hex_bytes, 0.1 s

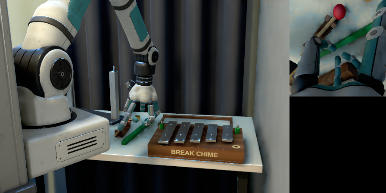R -23 413 1218, -9 100 3, 94 10 -33, 24, tips 0 -20 133, 112 -36 130, 12 16 133, -12 16 133, -111 -36 131. Base. Camera 448, -1 25 97, 100 2 0

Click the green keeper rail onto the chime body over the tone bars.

7F780084E800800800D9C800800800800800800800800800800800800800800800800800800
